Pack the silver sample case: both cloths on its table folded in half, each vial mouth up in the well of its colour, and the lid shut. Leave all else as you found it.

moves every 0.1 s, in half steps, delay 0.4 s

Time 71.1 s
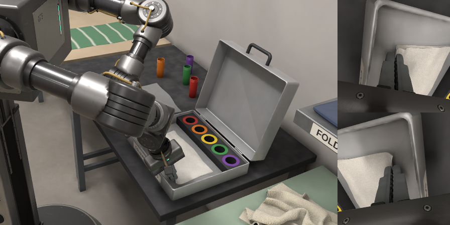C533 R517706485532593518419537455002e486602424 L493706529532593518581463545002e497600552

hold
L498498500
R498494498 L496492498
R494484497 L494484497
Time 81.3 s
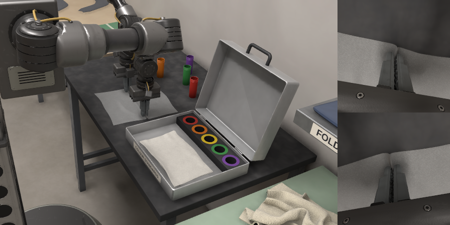C533 R489710579500600500409500458003e505606531 L468710624500600500591500542002e443603666

L500506500
hold
hold
R500506500 L500504500
hold
hold
L500506500
R500504500
hold
L500504500
R500506500 L500504500500500500500
hold
L500506500
R500504500
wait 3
R500470500 L500470500
R500432500498500499500 L500432500
R502402501498500499495 L500402500
R499394497e510420491 L496394498e489416511
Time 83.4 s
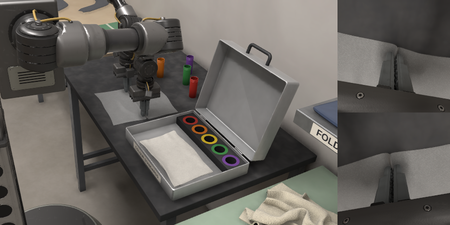C533 R489710579500600500409500458003e505606531 L468710624500600500591500542002e443604666

R504390495500498500500e511414483 L502390496500498500500
R511392494500496500500e508414480 L507392492500496500500
R529394488500492500500 L516394483500492500500
R544400481500488500500 L525398471502488501500
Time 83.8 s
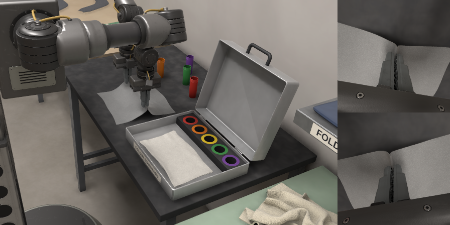C533 R489693579500600500409500458003e507594529 L468693624501600500591499542002e441592669

R563406472501484498500 L537406457502484501500
R580418463501480498500 L549418444503480499500
R595432457501474498500 L559432433501474498500
R607444455501470498500 L566444428501470498500e552458426
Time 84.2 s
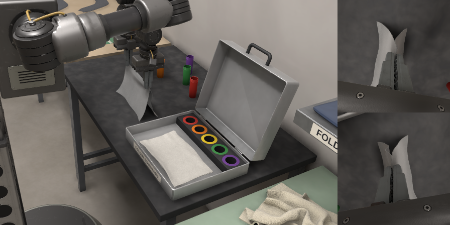C533 R494672577501600500412501453002e510578523 L471672621501600500589499547002e441576667

R611452454502470496500 L569452420501470498500e554458414
R611454456502470496500 L569454420503470497500e548446403
R596460459502474496500 L562460428503474497500e539456410
R576466468503478497500 L549466442502478496500e529472430
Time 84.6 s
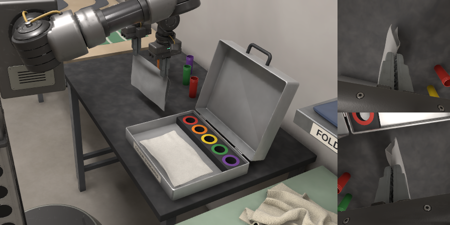C533 R512658569502600501421502439002e513567511 L482658609502600501579498561002e449566655

R544480483 L529482466
R517492496
R501500503498498499500 L501500503500498500500
hold
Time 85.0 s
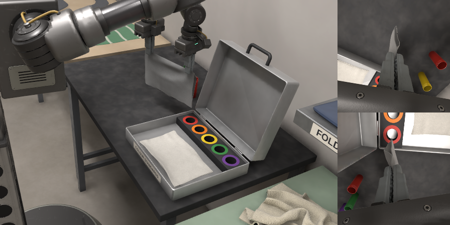C533 R531650561503600504433505426002e514561502 L494650595503600504567495574002e457558638

L498498499500500500500
hold
hold
hold
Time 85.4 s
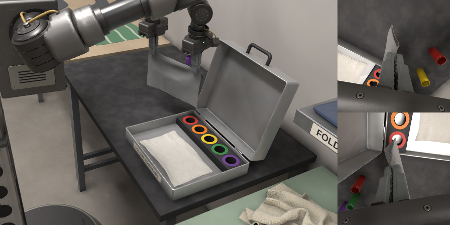C533 R533649561503600503435505424002e514561501 L496649594503600504565495576002e458557636

B500500498
B500500489
B500500474
R502500494 L502500494 B500500458
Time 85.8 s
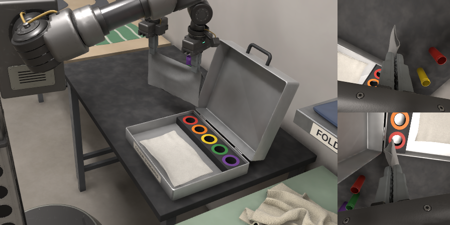C533 R533649560503600504435505424002e514561501 L496649593503600504565495575002e458557636

B500500445
R502500492 B500500436
B500500431
R498498500 L498500500 B500500431
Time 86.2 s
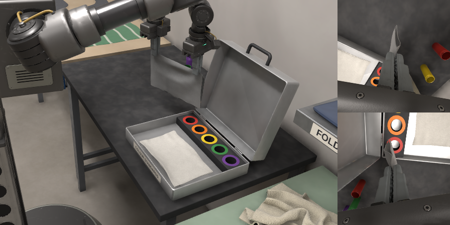C533 R535649551504600503430505429002e512561492 L500649586504600503571495571002e465557631

B500500436
B500500445
B500500457
L500500504 B500500470
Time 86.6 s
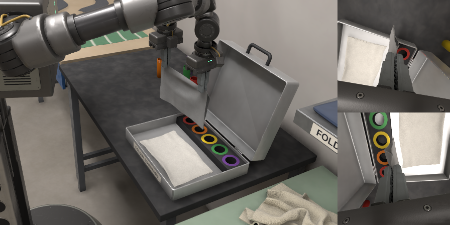C533 R537649519504600503417505445002e502561468 L509649561504600503583495555002e484557613

B500500487
R500500508 L500500508
hold
hold
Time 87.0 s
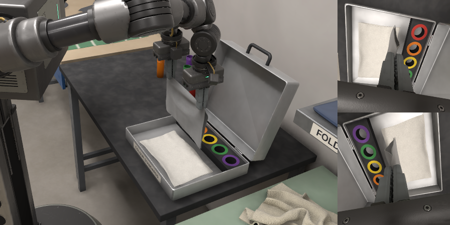C533 R534649499504600502410505457002e492561453 L512649544504600502590495543002e495557599

hold
hold
hold
hold
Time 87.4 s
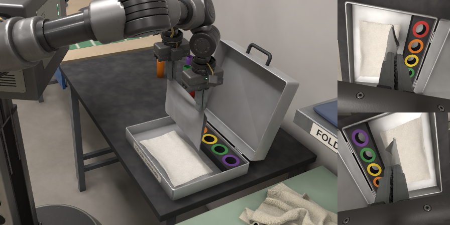C533 R534649500504600502410505457002e492561453 L512649545505600502590495543002e495557599

hold
hold
hold
hold
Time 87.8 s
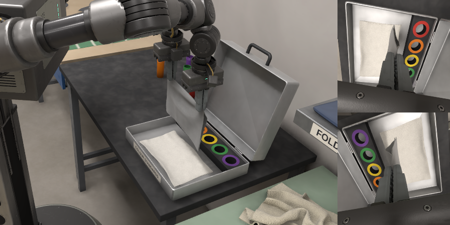C533 R534649499504600502410505457002e492561453 L512649544504600502590495543002e495557599

hold
R504502502 L504502502
R528516509502498498500 L524516507502498498500
R555534516502494496500 L546532513502494496500
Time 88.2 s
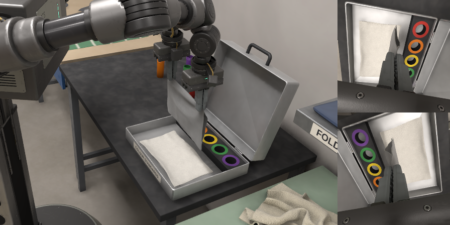C533 R534649499504600502410505457002e492561453 L512649544504600502590495543002e495557599

R573548522504492494500 L561548516504492494500
R575552524504494492500 L563554518504492492500
R561562518504494490500 L550562514504494492500
R540566511504496490500 L532566507504496490500
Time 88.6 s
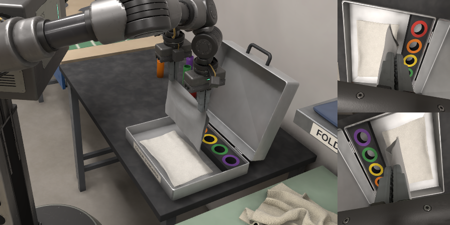C533 R538652501505600503411506455002e494564457 L516652546506600503589494544002e496560598

R512570502506498488500 L506568498506498488500e511540476
R490568490508500488500 L486566488506500488500
R467562481508500488500 L467560481506500490500
R455554473506500490500e498522432 L455556473506500490500
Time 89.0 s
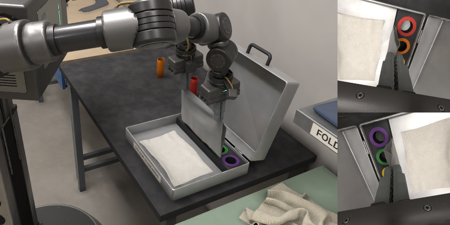C533 R551664505510599505413511452002e497574464 L527664548510599506587489548002e499569596

R449548474506500490500e494518432 L451550473506500490500
R449546474506500492500e492518436 L449548474506500490500
R451548473506500492500 L451546473506500492500
R453548471504500492500 L451546473504500492500
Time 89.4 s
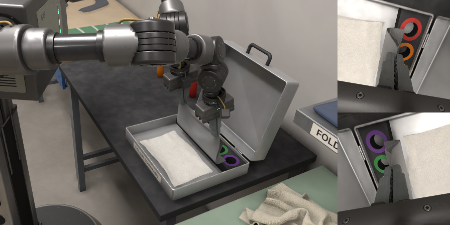C533 R546676502518598509414520452002e497581453 L522676545517598510586480548002e501576589

R453550471504500492500 L453548473504500492500
R453546473504500494500 L453548473504500492500
R451546475504500494500 L453546473506500492500
R451546473504500494500 L451546473504500494500
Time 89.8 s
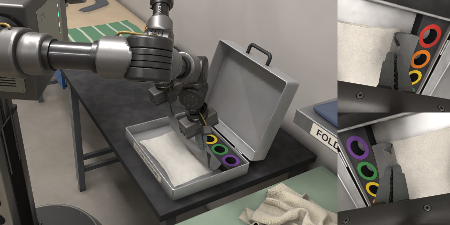C533 R536686496524596513416527453002e496586441 L512686540523596513584473547002e501583579

R453548473506500494500 L453546475504500494500e484538438
R455546475506500494500 L455546475504500494500
R457544477504500494500 L457542475504500494500
R463538479502500494500e479550459 L461538479504500494500
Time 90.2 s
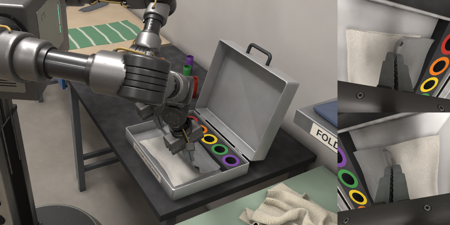C533 R527695491528595515417532454002e493593432 L503695535528595516583468546002e499592568

R476524487502500496500e483536470 L478522489
Re490520484 L490508496
hold
hold
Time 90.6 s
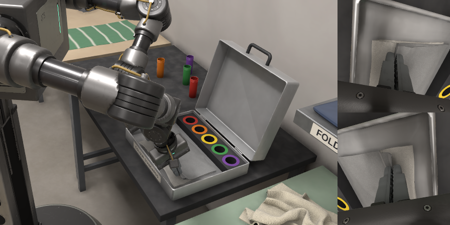C533 R519704486532593518418537455002e490601424 L494704530532593518581463545002e495600557

hold
L500500500
R500500500500500500524 L500500500500500500524
R500500500
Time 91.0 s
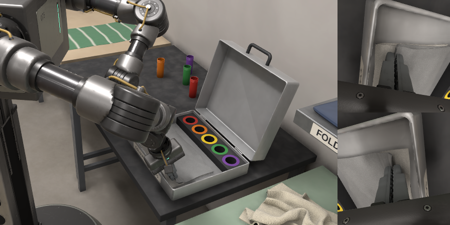C533 R518705486533593518419537455002e489604422 L493705529533593518581462545002e494601555

hold
hold
hold
hold
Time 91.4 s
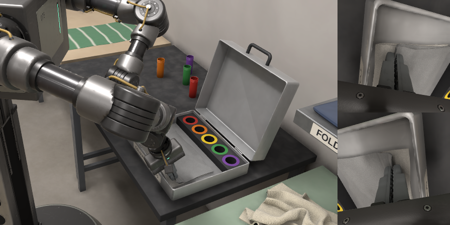C533 R518705486533593518419537455014e489604422 L493705529533593518581463545014e494601555

R500498500
R498492498 L498494498
R494484498 L494484498
R490470494 L490470494
R486458492 L486456492
R490444494 L486432492
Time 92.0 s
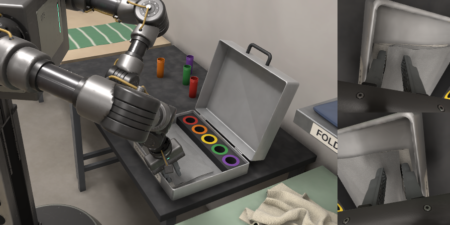C533 R518705486533593518419537455026e488603422 L493705529533593518581463545026e494601555

R494434498 L490412496500502500500e496416496
R498426496 L509406526504516502500e501388520
R496422492 L528414561506532504500e512392562
R493426480498500502500 L549444595510546506500
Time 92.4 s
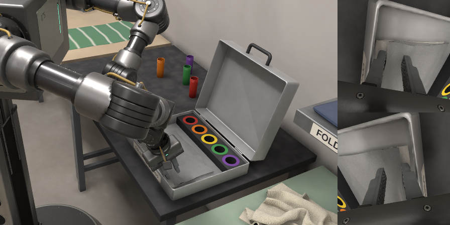C533 R516700485533593518419537455026e488600420 L492700528533593518581463545026e494597554

R493432468e477436473 L563476612510556506540
R489444452496500506500e469448461 L572494622512560506500
R486454436496500506500e458460447 L572498626514562504500
R480468429496500506500e454476443 L566496622514562502500e506508684
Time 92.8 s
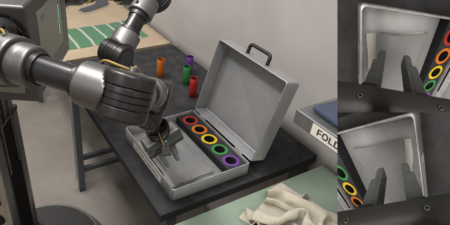C533 R515684483533593518419538455026e486586416 L494681535534593516587463532026e496575565

R478478423496500506500e448482440 L564496626514564502500e490522700
R478482423496500508500e446486442 L560498628514564500500e468534707
R482482425496500508540e444488444 L556500632516562500500e448536700
R480482423496500506540e442490446 L552500634516562498500e428530684
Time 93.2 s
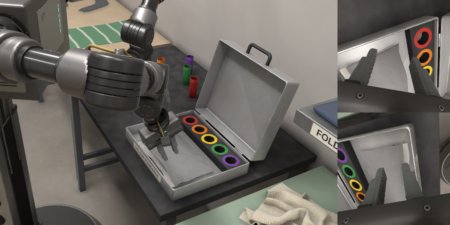C533 R512673473530594516418534454026e478578407 L508679559536593509593465491066e500573598

R480482423496500506540e442492450 L546498633516564496500e411530673
R478484423496500506540e445494454 L538500633516564494500e397536655
R480484425496500506536e445496458 L534500637516564494500
R484486434496500506500 L532500641518562493500
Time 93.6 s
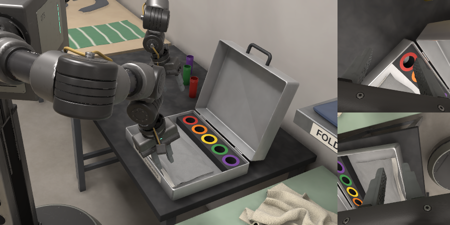C533 R508669457525596514416529454027e467576395 L520679584538592502581468450066e491580637

R486488448 L528500639518562491500
R493494468 L526500637518562489500e400532579
R496498486498500502500 L526500639518562489500e412530563
Re502506500 L524500639518562487500e429518544
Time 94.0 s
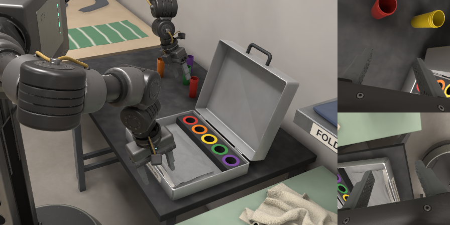C533 R504666442522597512415525453066e456575387 L527679611541591495551473418066e471585664

L526502641520560487500e445514532
L524502635520558485500e461518521
L524504629520556485500
L519514605516546488500
